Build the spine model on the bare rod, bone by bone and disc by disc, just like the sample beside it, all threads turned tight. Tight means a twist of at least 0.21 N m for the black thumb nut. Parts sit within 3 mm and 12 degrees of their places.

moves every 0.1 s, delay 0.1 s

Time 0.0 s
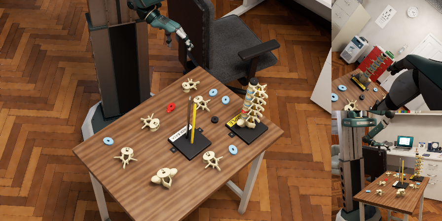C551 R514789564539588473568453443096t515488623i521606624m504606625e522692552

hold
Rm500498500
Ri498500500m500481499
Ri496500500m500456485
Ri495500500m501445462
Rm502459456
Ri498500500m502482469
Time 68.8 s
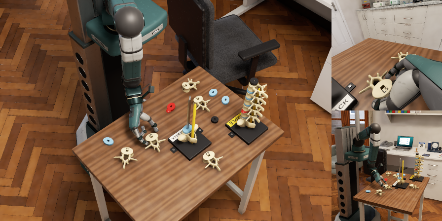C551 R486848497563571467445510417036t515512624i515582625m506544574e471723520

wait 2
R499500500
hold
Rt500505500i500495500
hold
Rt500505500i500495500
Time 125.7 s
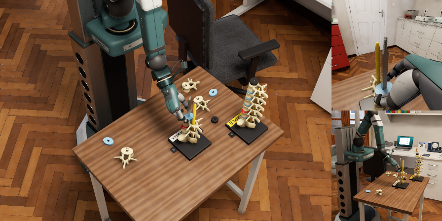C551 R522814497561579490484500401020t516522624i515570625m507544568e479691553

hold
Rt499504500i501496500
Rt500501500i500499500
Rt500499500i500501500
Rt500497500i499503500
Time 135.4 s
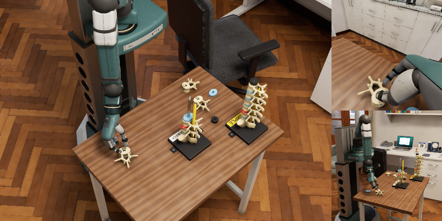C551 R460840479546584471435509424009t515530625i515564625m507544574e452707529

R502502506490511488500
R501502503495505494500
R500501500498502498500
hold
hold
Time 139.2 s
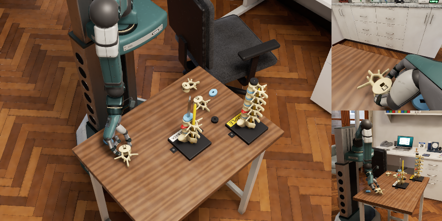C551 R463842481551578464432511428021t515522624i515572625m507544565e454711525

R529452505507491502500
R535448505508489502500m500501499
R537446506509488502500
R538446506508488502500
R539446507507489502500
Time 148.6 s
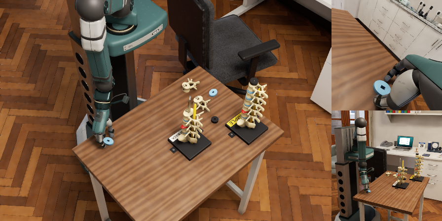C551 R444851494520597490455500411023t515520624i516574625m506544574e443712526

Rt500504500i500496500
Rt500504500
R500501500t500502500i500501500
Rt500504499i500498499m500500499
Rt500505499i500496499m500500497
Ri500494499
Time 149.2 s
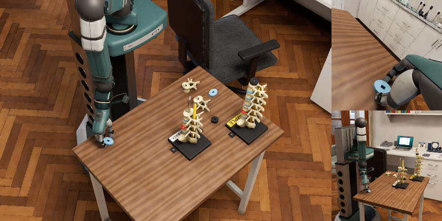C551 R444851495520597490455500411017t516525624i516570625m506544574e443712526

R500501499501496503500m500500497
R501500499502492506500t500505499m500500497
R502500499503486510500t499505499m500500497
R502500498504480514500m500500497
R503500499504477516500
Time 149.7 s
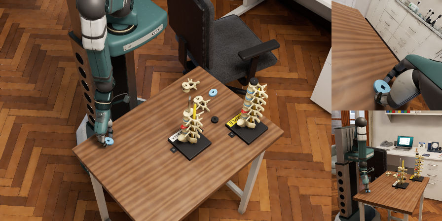C551 R444851494508600497473499404016t516525624i515569625m507544569e444711527

R504500499503477515500t499504499i500497499m500500498
R503500500502482512500m500500499
R502501500501488508500i501497500
Rt500503500m500500501
hold
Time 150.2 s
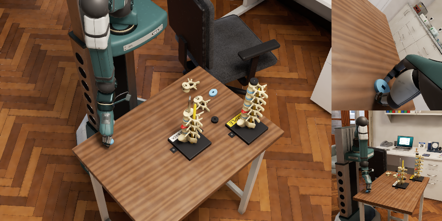C551 R444851494490599500501500400016t515526624i515570625m507544567e446710527

R500501500500500500500
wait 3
Rt500501500i500499500
Rt500499500i500501500
R500500500t500496500i500504500
Rt500494500i500506500
Rt500491500i500508500m500500503
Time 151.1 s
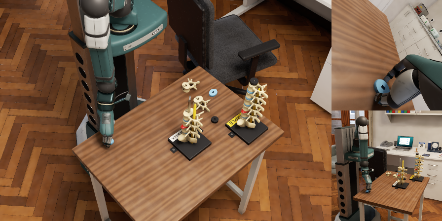C551 R444850494489599500501500400020t515523625i516572625m507544568e446710527

Rt500494500i500505500m500500505
hold
Rm500500503
hold
Rm500500501
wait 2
R500499500
R500498500499502499500
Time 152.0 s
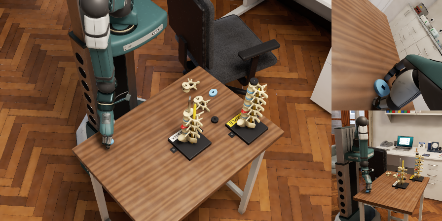C551 R444851494490599500501500400029t515516625i515578625m507544574e446710527

R499498501496510493500
R498499502492520486500m500500501
R496500502489527481500
R495500502488531477500
R495501504487532475500
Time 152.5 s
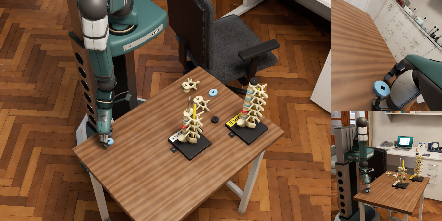C551 R444850494506599490475492403030t515516625i515578625m507544574e444712526

R496502504486530474500
R497503504485528474500
R497504504486525475500
R497504503490517482500
R498504501495509490500
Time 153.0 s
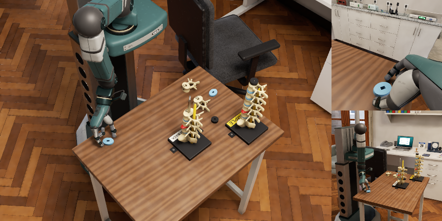C551 R443850495536582456426496432030t515516625i515578625m507544574e439724519

R499503501498504496500
hold
hold
hold
R500501499502498503500
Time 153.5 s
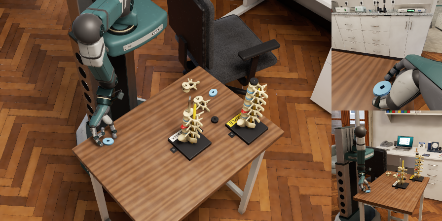C551 R443851495540576449421500439029t516516625i516578625m507544574e439728517

R500501498504496504500t498500500i499499500
R500501498504497503500
Rt497500499
hold
hold
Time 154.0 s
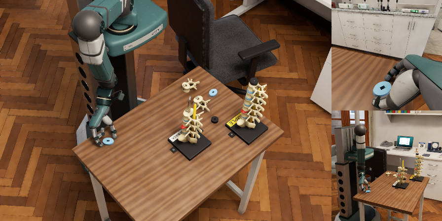C551 R443851495538580453423500436029t516516625i515577625m507544574e439726518

Rt499505500i500495500
hold
Ri500495500
Rt499504500i500494500
Rt499504500
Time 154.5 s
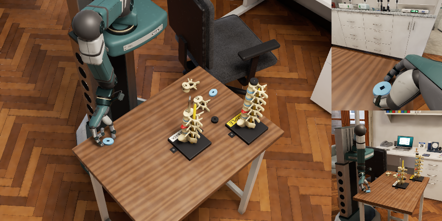C551 R443851495538580453423500436024t516520624i515573626m507544574e439726519

Ri500494500
Rt499501500i500497499
Rt499504499i500493498m500500498
Rt499506499i500493498m500500497
R501497500i500493499m500500497
R503491500501499500500m500500497
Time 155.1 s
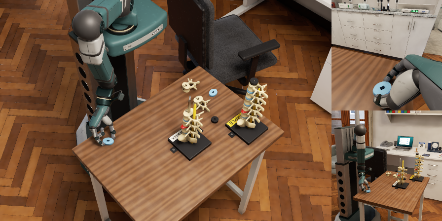C551 R443851495538580453423500436021t516521624i515570625m507544573e439726519

R510481497503499497500t500505499i501495499m500500497
R520472495506499493500t501504499i501496499m500500497
R531465492510499489500m500500497
R540461490513500487500
R546459489514500487500t500504500
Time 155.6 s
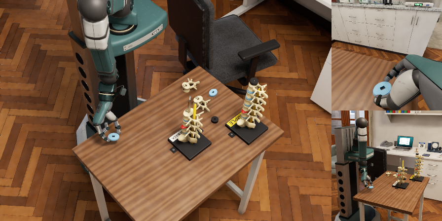C551 R451840493546579461424512436021t515521624i515570625m507544568e446709528

R548459489515500489500
R548458490513497493500t500505500
R548456491510493497500t500506499i500495499
R547454494505487501500t500507499i500494499m500500499
R547452496501482504500m500501498
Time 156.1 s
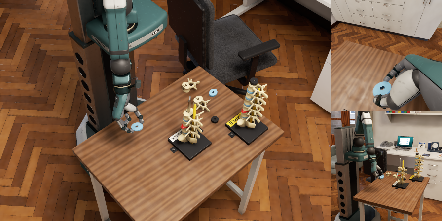C551 R475818489559578481430538439021t516521624i515570625m507544567e459687554

R548452496499479505500
R548452497498478505500
R549453499496478505500m500500499
R549456502493478504500
R549464510487479502500
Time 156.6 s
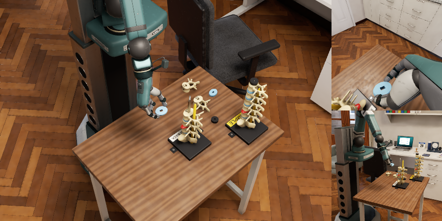C551 R501790488555584501456530416021t515521624i515570625m507545565e461679576

R548474517481479498500
R541487521479483496500
R531497519481487495500
R519503512488493496500
R509505506495497498500
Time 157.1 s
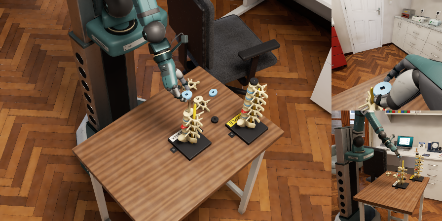C551 R519781495557582493483504402021t515521624i515570625m507545565e461677583

R504503502499499499500t500505499i501496499
Rt500504500i501496500m500500502
hold
R500500500t500504499m500499502
Rm500499502
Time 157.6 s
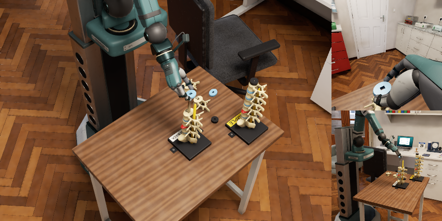C551 R522782497559580491486500401021t515521625i515570626m507544566e462677582

hold
R499500500500501499500
R499501499
R499503499
R499504500
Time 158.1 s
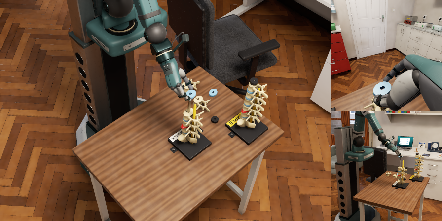C551 R521782497560580491485500401021t515521624i515570626m507543568e462678582

R499504500
hold
hold
hold
R500502500
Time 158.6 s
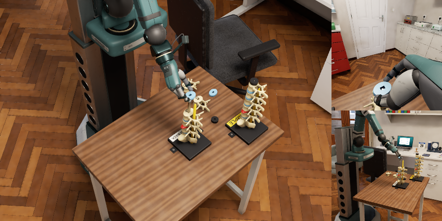C551 R521784496560580491485500401021t515521624i515570626m507543568e463678580

R500505500501499501500
R501509500501498503500
R501512500500498503500
R500514500500498502500
R500518500
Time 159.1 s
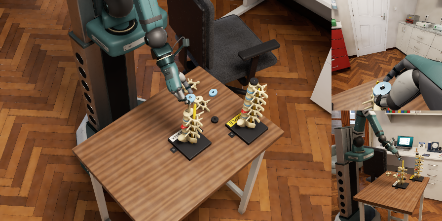C551 R521788497557582492487500401021t515521624i515570626m507543568e464678578

R500524499
R500530500
R499530500
R499525500500500500500
R499517500
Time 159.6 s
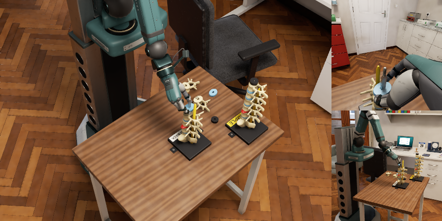C551 R521803497557582493487500401021t515521624i515570626m507543568e472684564

R500509500
hold
hold
hold
Rt500503500i500497499
Rt500501500i500499500
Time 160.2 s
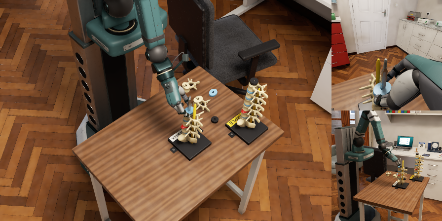C551 R521805497557582493487500401021t515521624i515570626m507543568e473685562

Rt500499500i500501500
Rt500497500i500503500
Rt500495500i500505500
Rt500494500i500507500m500500503
Rt500498500i500505500m500500504
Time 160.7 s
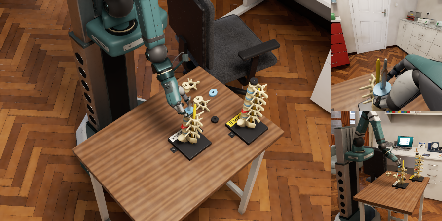C551 R521805497557582493487500401027t515517624i515575626m507543568e473685562

Ri500502500m500500505
hold
hold
R498496500m499500501
R494490499500501500500
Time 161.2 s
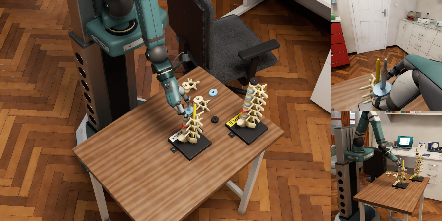C551 R521805496557582493487500401030t515516624i515578626m507543574e473684563

R486483498500503500500
R479479498501505500500
R481484507503503502500
R489495518505498505500
R504509531507491508500
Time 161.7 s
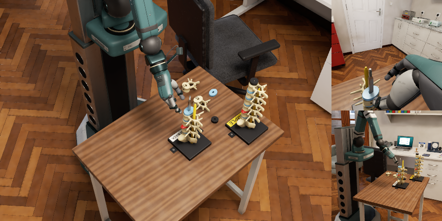C551 R513797498555583493483503402030t515516624i515578626m506543574e466680571

R516521541509486510500
R523529546511483512500
R526533547512481513500
R531536543512479514500
R537538539513477516500
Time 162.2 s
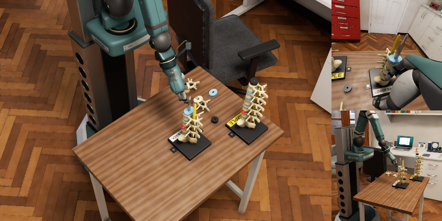C551 R521811521534592521508519402030t515516624i515578626m506543574e470681573

R542541534514475519500
R545543531514474520500
R545543530514475520500
R542541528513477519500
R532532522509482514500
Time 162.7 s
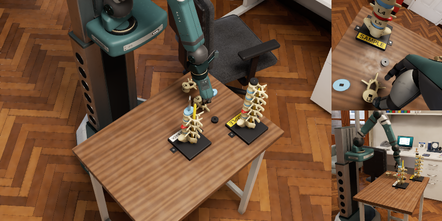C551 R540832539486586549537550421030t515516624i515578626m506543574e495694562

R521521515506488509500
R510510508503494504500
hold
hold
hold
R500500499500500500500
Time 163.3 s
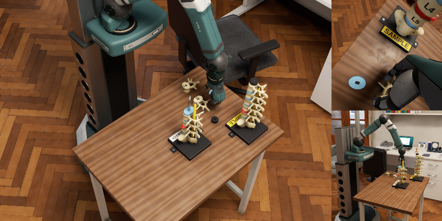C551 R547840544469580551542560432030t515516624i515578626m506543574e509706560

Rt500506500i500493500
Rt500512500i500487500
R500501500t500512500i500487500
R500502500t500509500i500493499
R500503500t500503500i500496499
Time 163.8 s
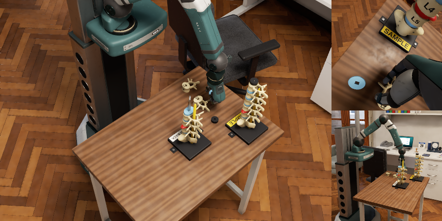C551 R547840544468580551541560432013t515527624i515566626m506543574e509706560

R500504500t500498500
R500504500t500503499i501493499
R500506499t500502500i500499500
R500509499500499500500t501507499i501495499m500500499
R500512500t500499500i500502500m500500501
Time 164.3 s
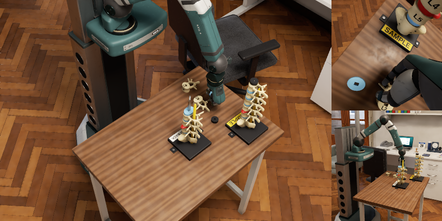C551 R547843544468580551542560432007t515530624i516561625m506543574e510707559

R500513500t499499501i499503501
R500510500t499498501m500500501
R500507500
hold
hold
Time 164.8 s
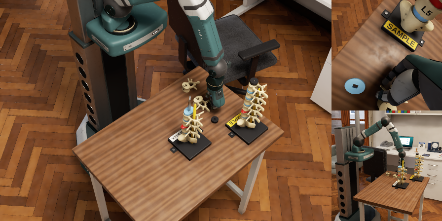C551 R547848544468580551542560432008t515530625i515564626m506543575e513711557

hold
Rt500507500i501494500
hold
Rt500506500i501493500
Rt500506500i500493500
Rt500505500i500494500
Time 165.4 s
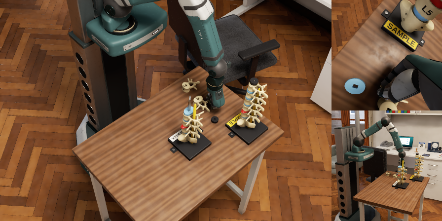C551 R547848544468580551542560432000t515537625i516557626m506543575e513711557

Rt500506500i501494499
Rt500504498i501494498m500500499
Rt501508497i502491497m500500497
R501500501500498500500
R505500502500494500500t501508497i501493497m500500497
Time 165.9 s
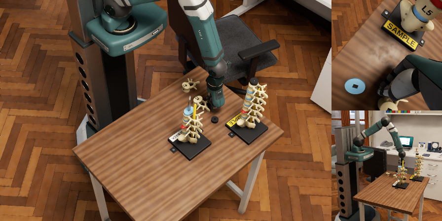C551 R547848544468580551542560432000t515538625i517554626m506543573e513711557

R511500503500487500500m500500497
R518500505500479500500
R522500507500474500500m500500497
R523500508500472500500
R519500506500475500500m500500497
